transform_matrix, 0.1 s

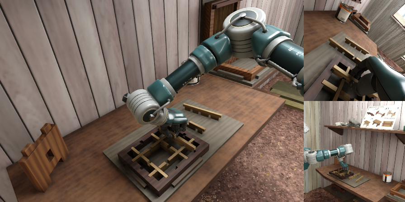R 496 -236 58, -1 -7 -100, -17 -98 7, 5, tips 15 38 124, 24 58 125, 6 58 125, -10 43 56, -22 41 51. Base. Camera 203 200 544, 54 -64 -55, -80 -60 -9
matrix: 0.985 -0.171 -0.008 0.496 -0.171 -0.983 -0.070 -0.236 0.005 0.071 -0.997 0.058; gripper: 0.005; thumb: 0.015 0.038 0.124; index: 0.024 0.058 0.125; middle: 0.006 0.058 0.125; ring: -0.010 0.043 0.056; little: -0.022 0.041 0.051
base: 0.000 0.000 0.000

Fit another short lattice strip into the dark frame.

matrix: 0.985 -0.170 -0.021 0.496 -0.171 -0.983 -0.067 -0.235 -0.009 0.070 -0.998 0.053; gripper: 0.000; thumb: 0.016 0.052 0.120; index: 0.022 0.051 0.123; middle: 0.006 0.051 0.123; little: -0.021 0.041 0.051
